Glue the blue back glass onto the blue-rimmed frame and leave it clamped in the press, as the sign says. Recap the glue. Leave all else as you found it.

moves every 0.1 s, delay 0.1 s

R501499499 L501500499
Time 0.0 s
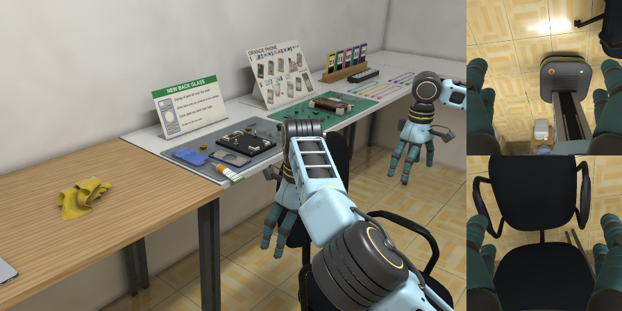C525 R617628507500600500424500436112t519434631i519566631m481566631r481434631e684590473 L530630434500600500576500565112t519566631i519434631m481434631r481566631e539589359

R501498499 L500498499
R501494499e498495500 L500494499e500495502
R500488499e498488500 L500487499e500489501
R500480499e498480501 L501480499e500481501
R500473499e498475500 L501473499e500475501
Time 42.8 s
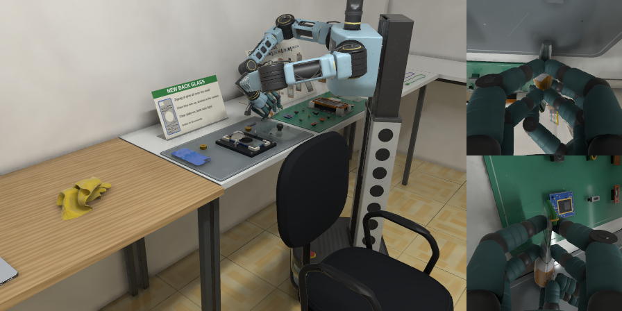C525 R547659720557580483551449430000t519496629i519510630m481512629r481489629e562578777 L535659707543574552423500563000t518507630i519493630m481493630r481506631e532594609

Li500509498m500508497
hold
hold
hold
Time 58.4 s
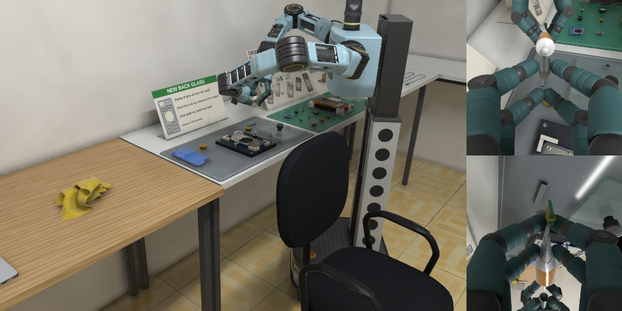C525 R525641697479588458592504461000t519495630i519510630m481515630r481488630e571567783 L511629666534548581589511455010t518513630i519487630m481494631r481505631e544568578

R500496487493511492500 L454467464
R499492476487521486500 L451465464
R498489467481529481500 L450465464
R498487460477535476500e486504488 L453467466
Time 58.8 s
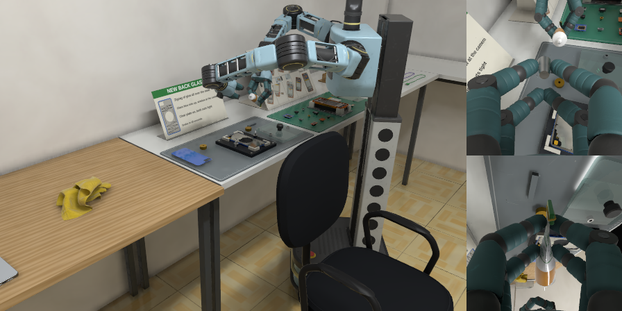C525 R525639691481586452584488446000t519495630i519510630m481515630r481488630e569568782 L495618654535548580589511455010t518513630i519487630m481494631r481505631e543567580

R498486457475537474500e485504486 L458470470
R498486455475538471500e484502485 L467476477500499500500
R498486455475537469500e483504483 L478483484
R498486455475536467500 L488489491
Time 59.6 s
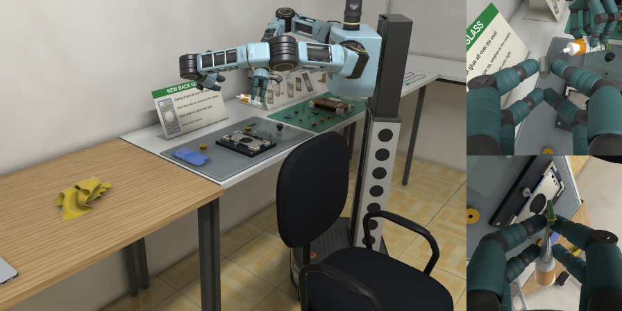C525 R523632665484566427507427432000t519495630i519511630m481515630r481488630e560569773 L482609644534548581589511456010t518513630i519487630m481494631r481505631e538569588

R498493453475528460500e481514473
R498496453476526459500e482518474
R498498453477525457500
R498499453477523456500
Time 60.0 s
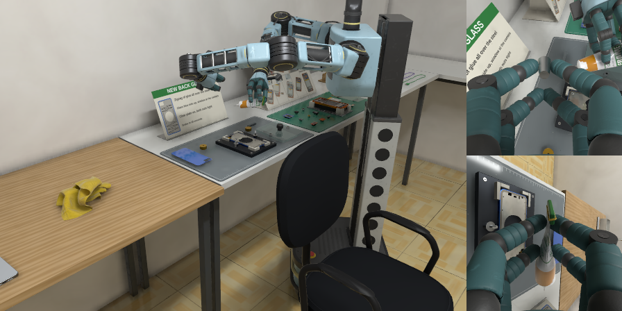C525 R521629649486551415452422461000t519495630i519511630m481515630r481488630e553574763 L482610644534548581589511456010t518513630i519487630m481494631r481505631e538569588

R498500453477521455500
R498501453477519454500
R498501453477517453500
R498501453477515453500
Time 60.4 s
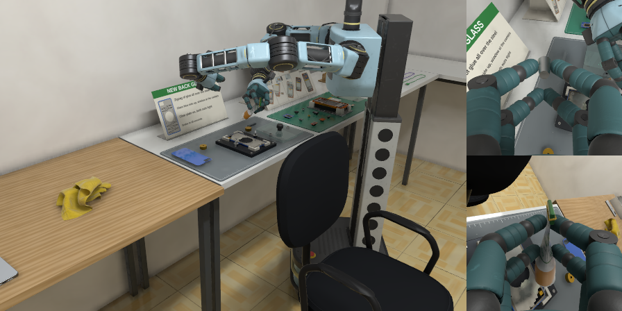C525 R520629636488538408418444487000t519495630i519511630m481515630r481488630e550584757 L482610644534548581589511456010t518513630i519487630m481494631r481505631e538569588

R498501455478513453500
R498501462481511460500
R499501470485508468500
R500500482490505480500
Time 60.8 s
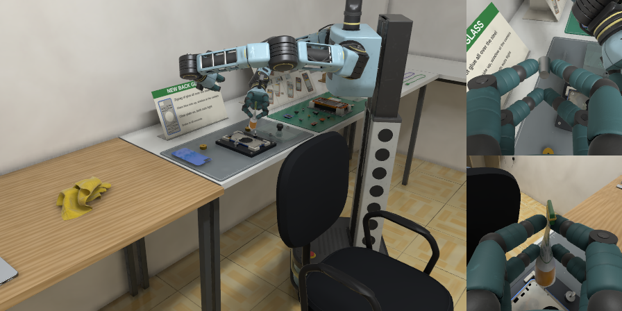C525 R519630621490521403401491508000t519495630i519511630m481515630r481488630e551605746 L482610644534548581589511456010t518513630i519487630m481494631r481505631e538569588

R501500491
Rt499503499
hold
Rr500508497
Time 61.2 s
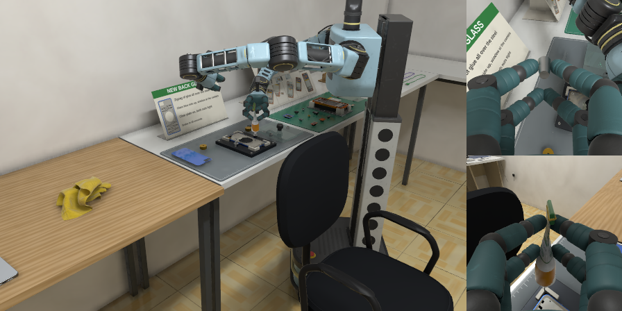C525 R519630619489517402401500511000t518495630i519510630m481515630r481488630e552609744 L482609644534548581589511456010t518513630i519487630m481494631r481505631e538569588

R501499501500501500500
hold
R501499501t500504498
hold
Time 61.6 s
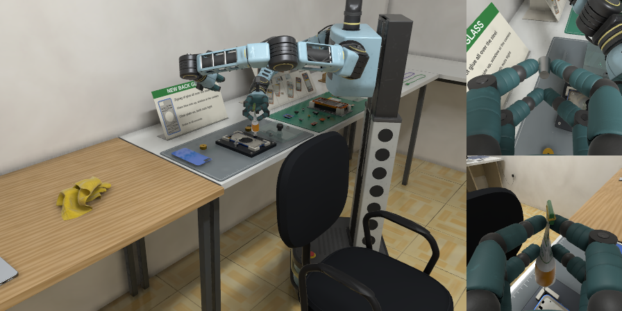C525 R519630619489517402401501512000t518495630i519510630m481515630r481488630e552609744 L482610644534548581589511456010t518513630i519487630m481494631r481505631e538569588

hold
hold
L502498502
R501498501 L503498503
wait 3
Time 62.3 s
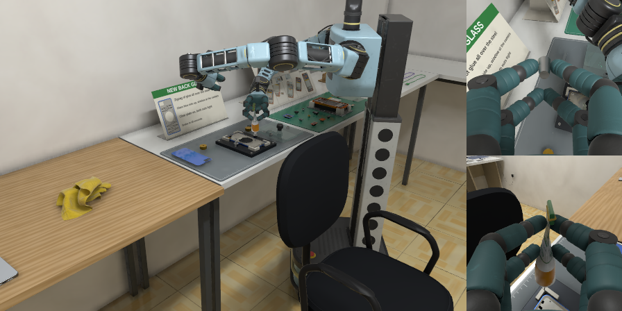C525 R519630619489517402401501512000t518495630i519510630m481515630r481488630e552609744 L482609645534548581589511456010t518513630i519487630m481494631r481505631e538569588

hold
R501500501
R501502501
R501505501
R501506501
R501507501
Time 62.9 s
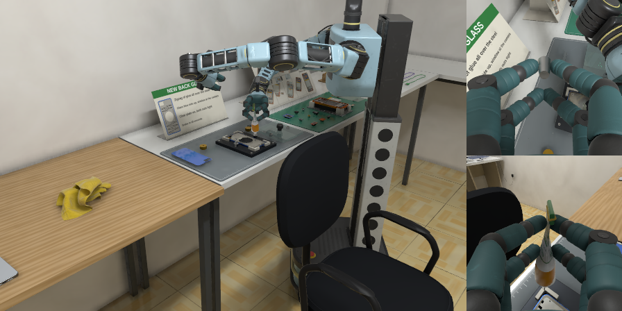C525 R519630619489517402401500512000t518495630i519510630m481515630r481488630e552609744 L482609645534548581589511456010t518513630i519487630m481494631r481505631e538569588

R501507501
R501507501
R501507501
R501507501
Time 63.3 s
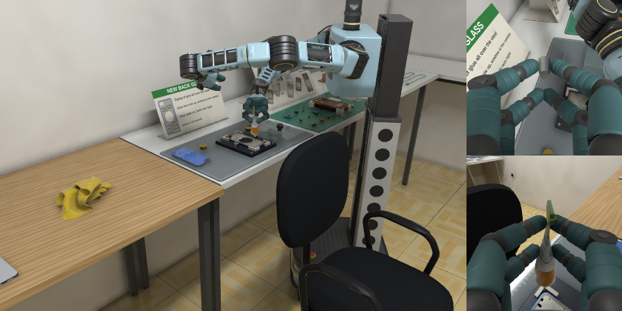C525 R519632619489517402401500512000t518495630i519510630m481515630r481488630e553612743 L482609645534548581589511456010t518513630i519487630m481494631r481505631e538569588

R501507501
R501507501
R501508501
R501507501
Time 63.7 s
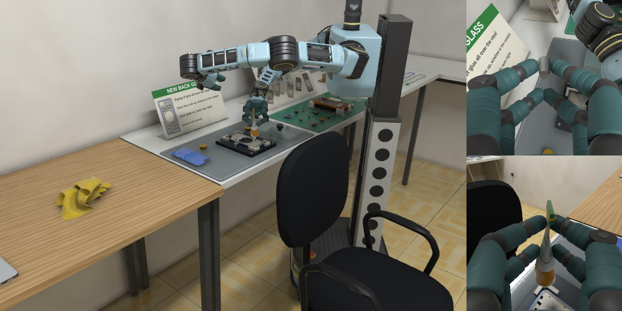C525 R518635619489517402401501512000t518495630i519510630m481515630r481488630e554614743 L482609645534548581589511456010t518513630i519487630m481494631r481505631e538569588

R501507501
R501507501
R500505501
R500504501
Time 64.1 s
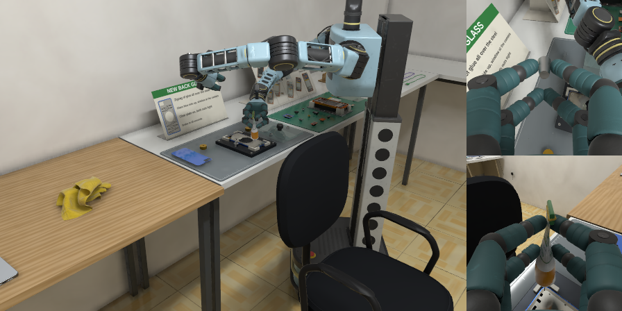C525 R518637619489517402401501512000t518495630i519510630m481515630r481488630e555616742 L482609645534548581589511456010t518513630i519487630m481494631r481505631e538569588

R501503501
R501503501
hold
R501502501501500501500
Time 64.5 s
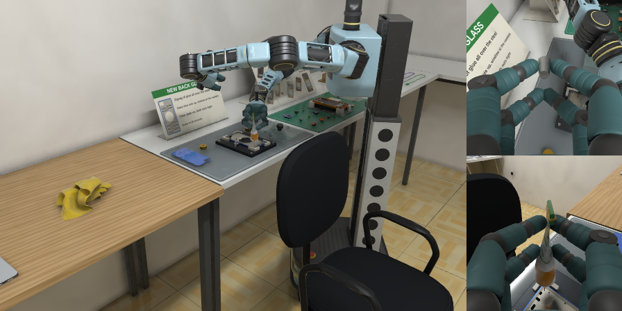C525 R518639619489517402401501512000t518495630i519510630m481515630r481488630e556618742 L482609645534548581589511456010t518513630i519487630m481494631r481505631e538569588

R502502501
R502502501e499498499
R501502501500500500500e500500499
R501502501
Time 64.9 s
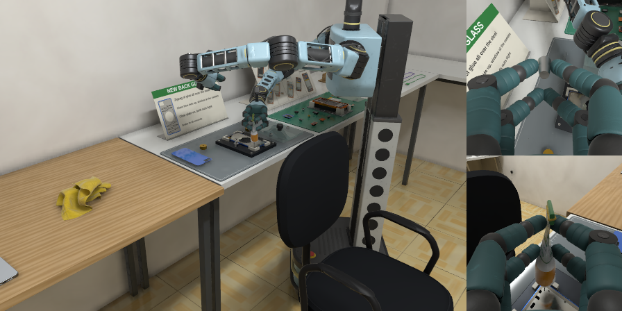C525 R518640619489518402401500512000t518495630i519510630m481515630r481488630e556618742 L482609645534548581589511456010t518513630i519487630m481494631r481505631e538569588

R501502501
R501499501
hold
hold
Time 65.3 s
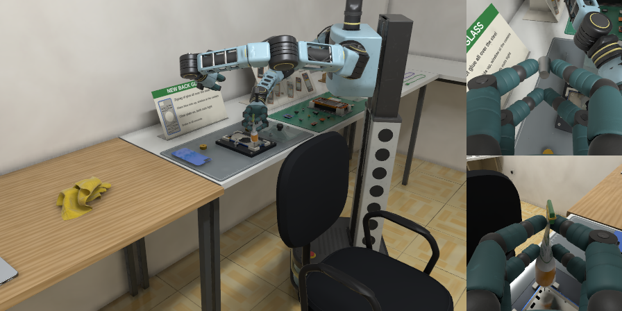C525 R518640619489517402401500511000t518495630i519510630m481515630r481488630e556617742 L482609645534548581589511456010t518513630i519487630m481494631r481505631e538569588

hold
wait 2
R502498502
R502497502t501509495i499484492m499482492r499517492
Rt501516490i499473484m499471484r499528483
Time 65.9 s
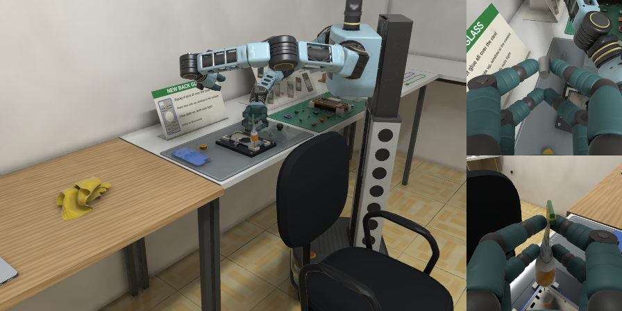C525 R518640619489518402401500512000t518495630i519510630m481515630r481488630e556617742 L482609645534548581589511456010t518513630i519487630m481494631r481505631e538569588

Rt501519488i499470480m499468480r499532479
R502498502t500518489m499469481
R503499503
R504499504 Lt500492497i500512496
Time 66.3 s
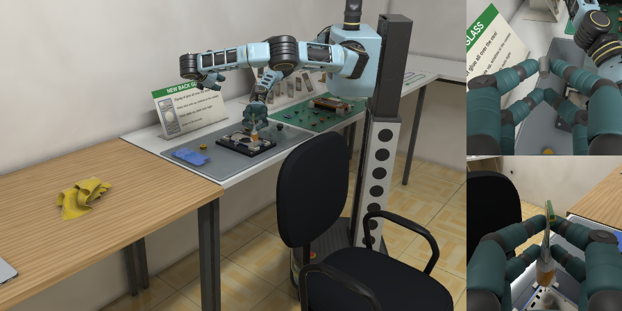C525 R518640619489518402401500512000t519496629i519509629m481513629r481490629e556617742 L482609645534548581589511456010t518513630i519487630m481494631r481505631e538569588

R505499505
R505499505
R505499506
R505499506
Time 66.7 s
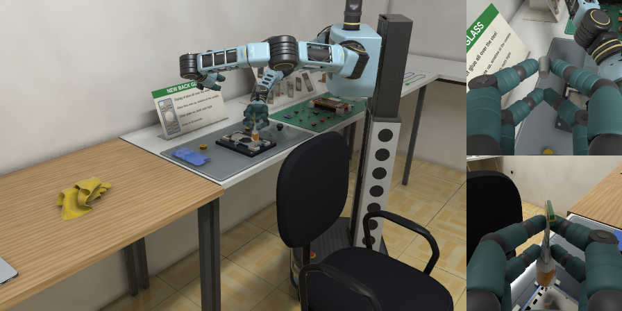C525 R519639621489518402401500512000t519496629i519509629m481513629r481490629e556617744 L482609645534548581589511456010t518513630i519487631m481494631r481505631e538569588

R505499506
R505499505
R505499505
R505499505
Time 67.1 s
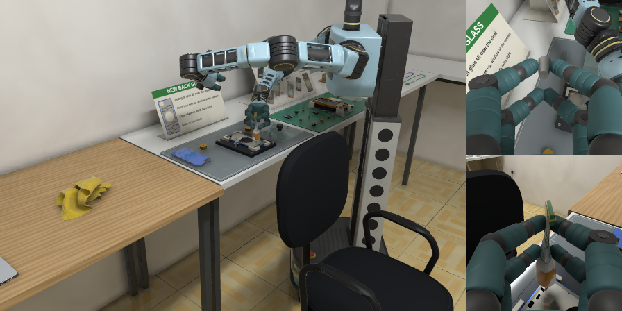C525 R521639622489518402401500512000t519496629i519509629m481513629r481490629e556617745 L482609645534548581589511456010t518513630i519487631m481494631r481505631e538569588

R504499506
R505499505
R505499505
R505499505
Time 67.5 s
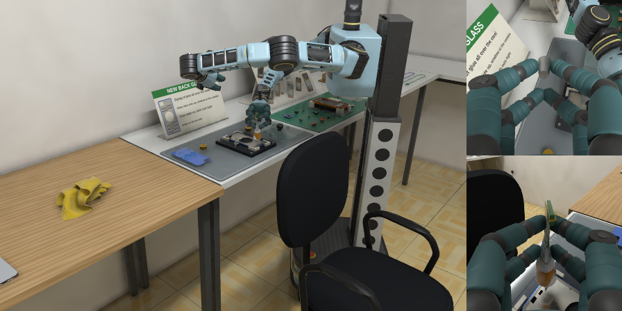C525 R522639623489518402401500512000t519496629i519509629m481513629r481490629e556616747 L482609645534548581589511456010t518513630i519487631m481494631r481505631e538569588

R505499506
R505499506
R505499506
R505499505
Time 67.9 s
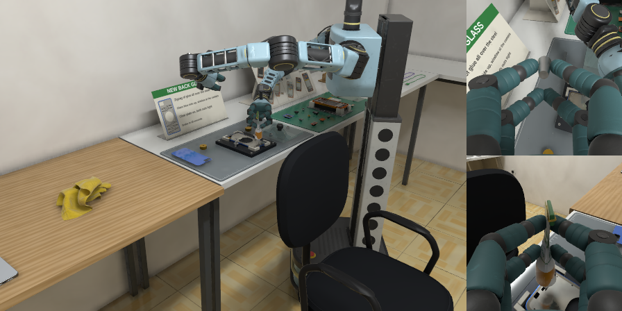C525 R523639625489518402401500512000t519496629i519509629m481513629r481490629e557616749 L482609645534548581589511456010t518513630i519487631m481494631r481505631e538569588

R504499505
R505499505
R505499505
R505499505
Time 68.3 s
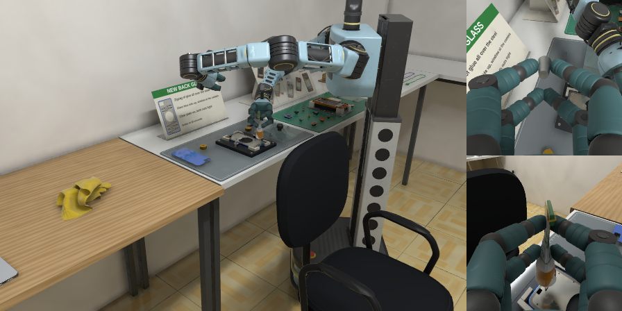C525 R524639626489518402401500512000t519496629i519509629m481513629r481490629e557616750 L482609645534548581589511456010t518513630i519487631m481494631r481505631e538569588

R505499505
R505499506
R505499506
R504499506
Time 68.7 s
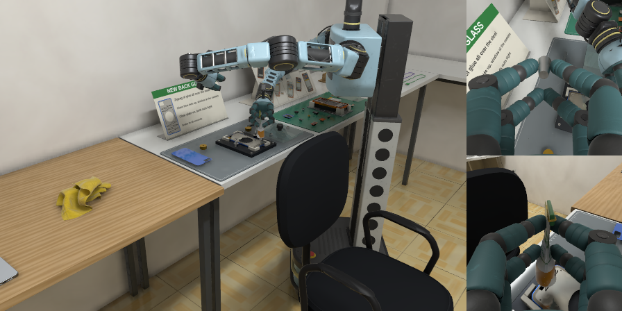C525 R525639627489518402401500512000t519496629i519509629m481513629r481490629e558616752 L482609645534548581589511456010t518513630i519487631m481494631r481505631e538569588

R505499505
R505499505
R505499505
hold
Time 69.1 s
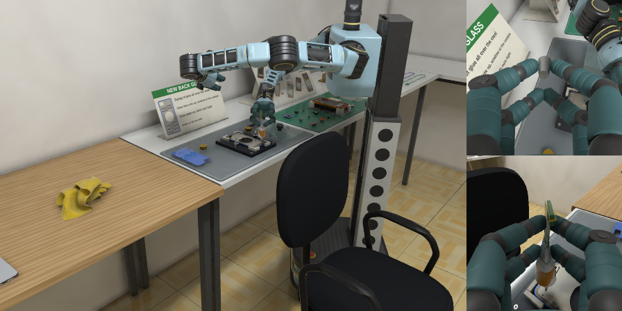C525 R526639629489518402401500512000t519496629i519509629m481513629r481490629e558616754 L482609645534548581589511456010t518513630i519487631m481494631r481505631e538569588

hold
R500499500
R498499499
R497499497
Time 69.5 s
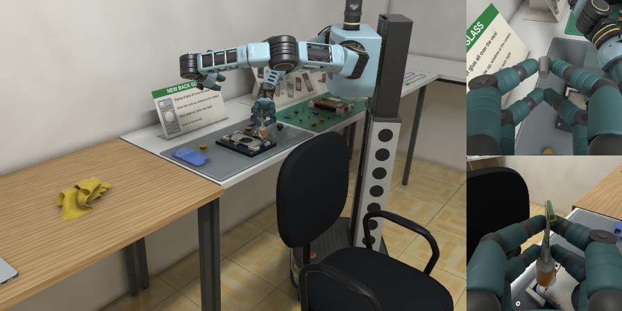C525 R527639630489518402401500512000t519496629i519509629m481513629r481490629e558616754 L482609645534548581589511456010t518513630i519487631m481494631r481505631e538569588

R497499497
R497499497
R497499497
R497499497
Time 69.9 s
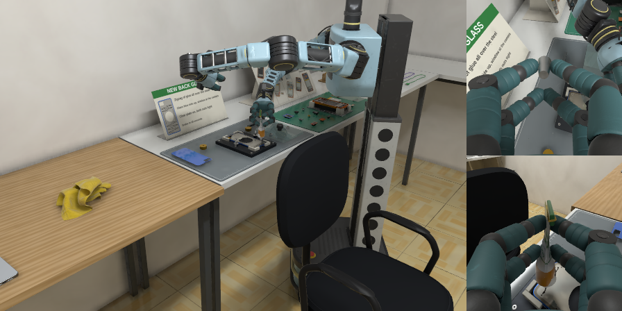C525 R525639628489518402401500512000t519496629i519509629m481513629r481490629e558616753 L482609645534548581589511456010t518513630i519487631m481494631r481505631e538569588

R497499497
R497499497
R497499497
R497499497
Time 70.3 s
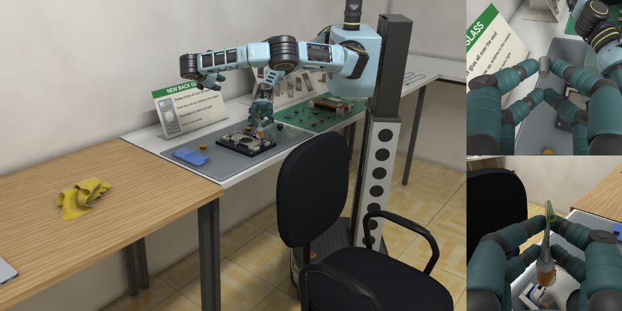C525 R524639627489518402401500511000t519496629i519509629m481513629r481490629e558616751 L482609645534548581589511456010t518513630i519487631m481494631r481505631e538569588

R497499497
R497499497
R497499497t500517490i500470480r500530480
R497499497
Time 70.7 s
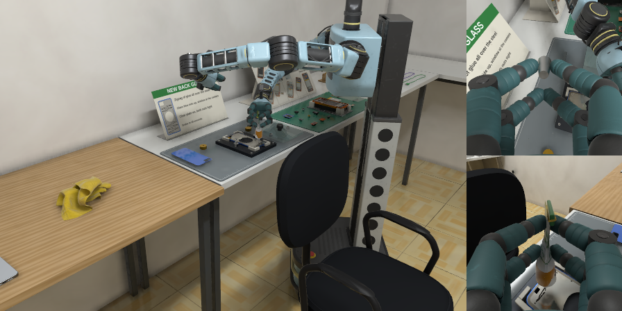C525 R523639626489518402401500511000t519496629i519509629m481513629r481490629e557617750 L482609645534548581589511456010t518513630i519487631m481494631r481505631e538569588

R496499497
R497499497
R497499497
R497499497
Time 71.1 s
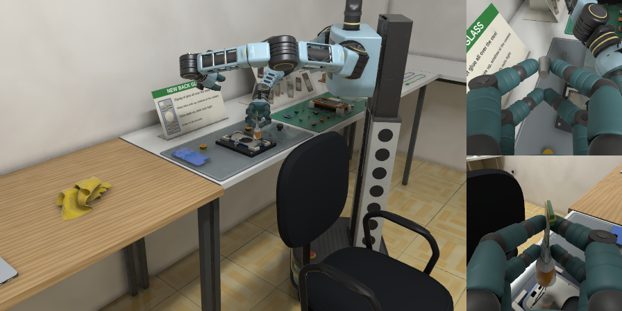C525 R521639625489517402401500511000t519496629i519509629m481513629r481490629e557617748 L482609645534548581589511456010t518513630i519487631m481494631r481505631e538569588

R497499497500501500500
R497499497
R497499497
hold
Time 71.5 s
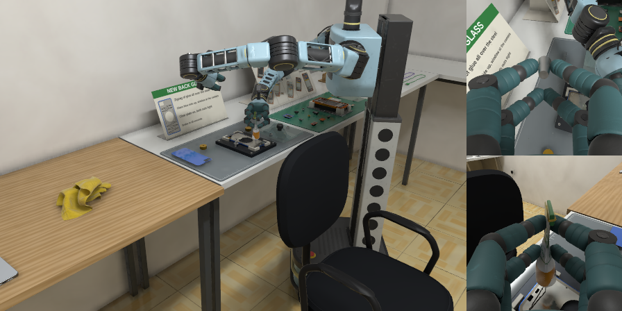C525 R520639624488518402401500512000t519496629i519509629m481513629r481490629e557617747 L482609645534548581589511456010t518513630i519487631m481494631r481505631e538569588

Li500513495
hold
hold
R501499499
R500499497
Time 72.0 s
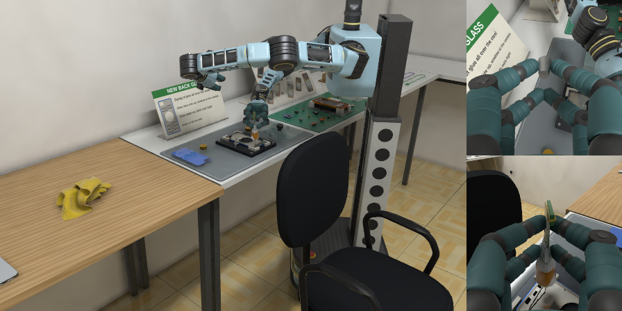C525 R519639623488518402401500512000t519496629i519509629m481512629r481490629e556617746 L482609645534548581589511456010t518513630i519487631m481494631r481505631e538569588

R499499496
R498499496
R497499497
R497499497
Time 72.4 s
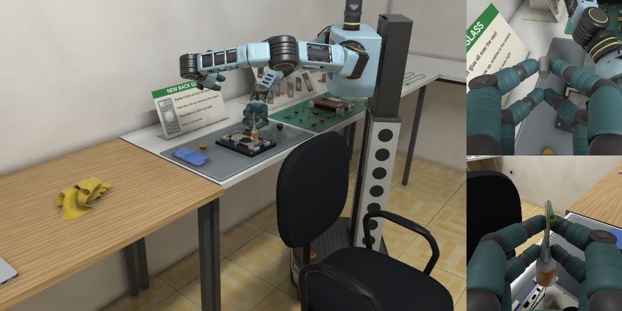C525 R519639622488518402401500512000t519496629i519509629m481513629r481490629e556617745 L482609645534548581589511456010t518513630i519487631m481494631r481505631e538569588

R497499497
R497499497
R497499498500500501500
hold
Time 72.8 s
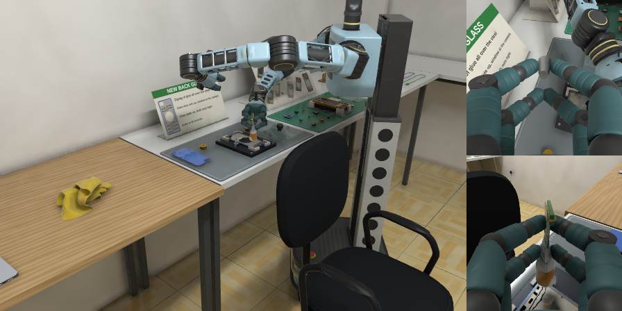C525 R517639621488518402401500512000t519496629i519509629m481513629r481490629e556617743 L482609645534548581589511456010t518513630i519487631m481494631r481505631e538569588

R500499501
R502499503
R504499504
R505499505
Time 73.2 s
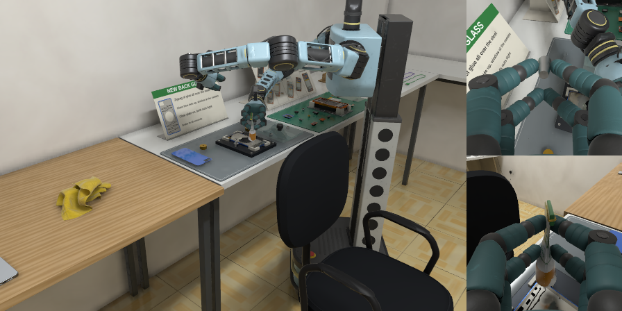C525 R517639621488517402401500512000t519496629i519509629m481513629r481490629e556618743 L482609645534548581589511456010t518513630i519487631m481494631r481505631e538569588

R505499506
R504499506
R504499506
R505499505
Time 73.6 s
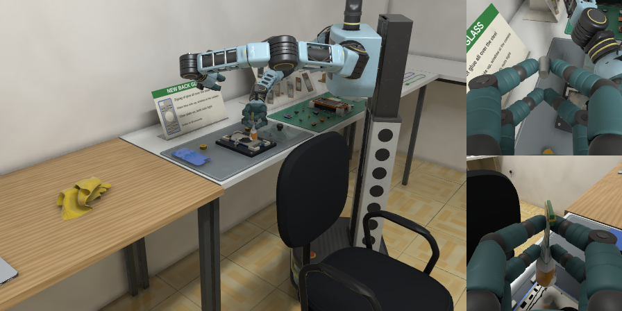C525 R518639622488518402401500512000t519496629i519509629m481513629r481490629e556617744 L482609645534548581589511456010t518513630i519487631m481494631r481505631e538569588

R505499505
R505499505
R504499506
R505499506
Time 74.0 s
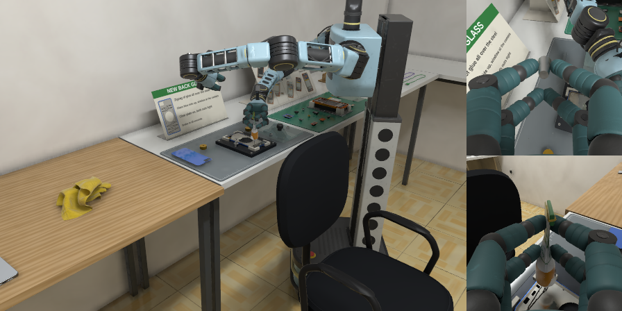C525 R519639624488518402401500512000t519496629i519509629m481513629r481490629e557617747 L482609645534548581589511456010t518513630i519487631m481494631r481505631e538569588

R505499505
R505499505t500516491i500470479
R505499505
R504499506
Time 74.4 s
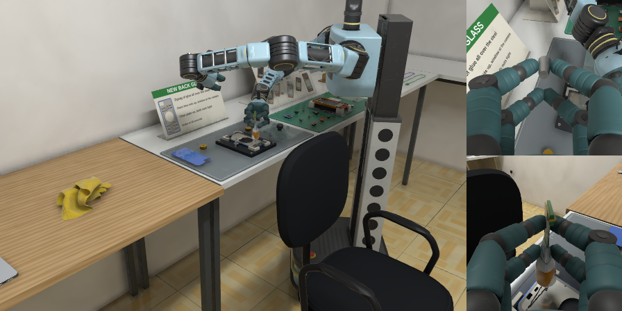C525 R520639625488518402401500512000t519496629i519509629m481512629r481490629e557617748 L482609645534548581589511456010t518513630i519487631m481494631r481505631e538569588

R504499506
R504499506
R505499505
R505499505
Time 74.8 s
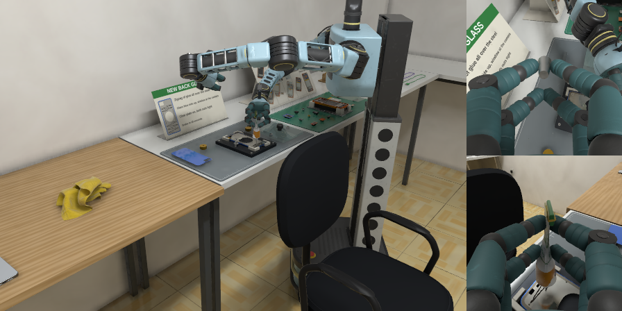C525 R521639626488518402401500512000t519496629i519509629m481512629r481490629e557617749 L482609645534548581589511456010t518513630i519487631m481494631r481505631e538569588

R505499505
R505499505
R505499505
R505499505
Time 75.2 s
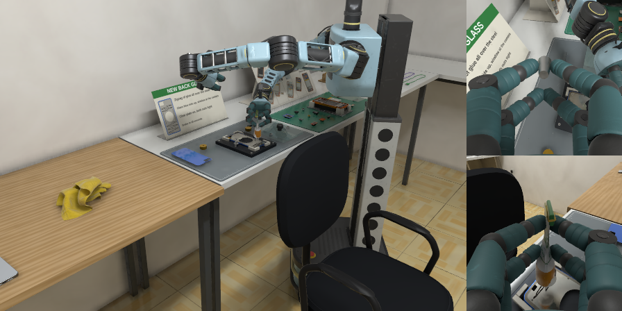C525 R522639628488518402401500512000t519496629i519509629m481512629r481490629e558617751 L482609645534548581589511456010t518513630i519487631m481494631r481505631e538569588

R505499506
R505499506
R505499506
R505499505
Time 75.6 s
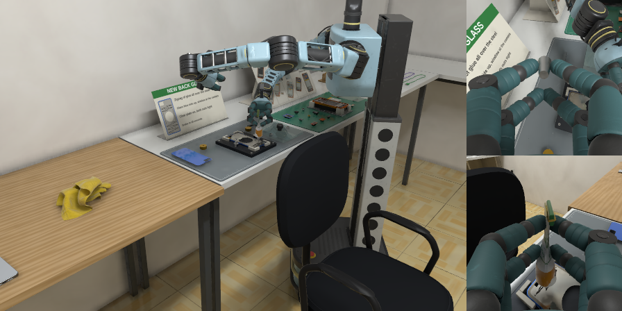C525 R523639629488518402401500512000t519496629i519509629m481512629r481490629e558617753 L482609645534548581589511456010t518513630i519487631m481494631r481505631e538569588

R504499505
R504499505
R504499505
R504499504
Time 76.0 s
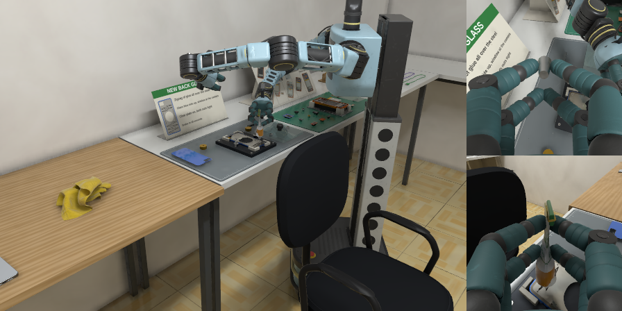C525 R524639630488518402401500512000t519496629i519509629m481512629r481490629e559616754 L482609645534548581589511456010t518513630i519487631m481494631r481505631e538569588

R502499503
R500499501
R498499499
R498499497
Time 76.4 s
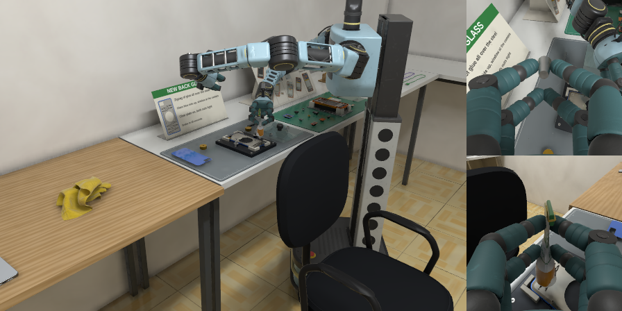C525 R525639631488518402401500512000t519496629i519509629m481512629r481490629e559616755 L482609645534548581589511456010t518513630i519487631m481494631r481505631e538569588

R497499497 Li500513494
R497499497
R497499497
R497499497
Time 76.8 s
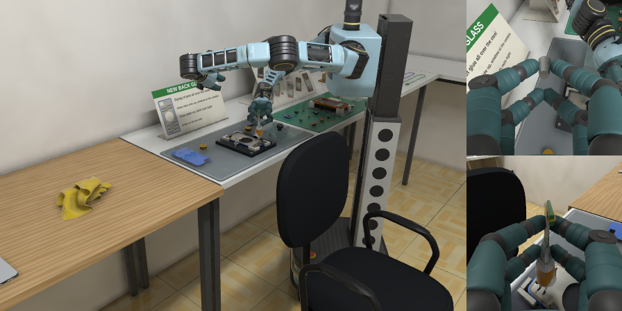C525 R523639630488517402401500512000t519496629i519509629m481512629r481490629e559617754 L482609645534548581589511456010t518513630i519487631m481494631r481505631e538569588

R497499497
R497499497
R497499497
R497499497
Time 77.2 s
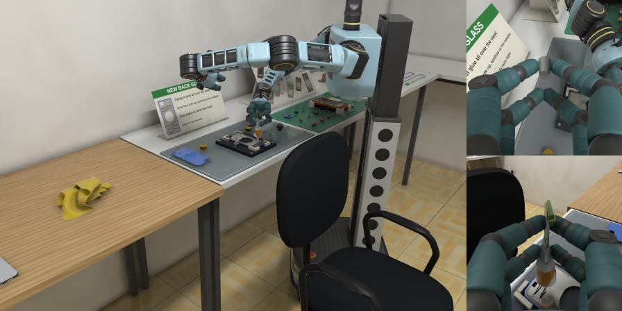C525 R522639629488517402401500512000t519496629i519509629m481512629r481490629e558617752 L482609645534548581589511456010t518513630i519487630m481494631r481505631e538569588

R497499497
R497499497
R497499497
R497499497
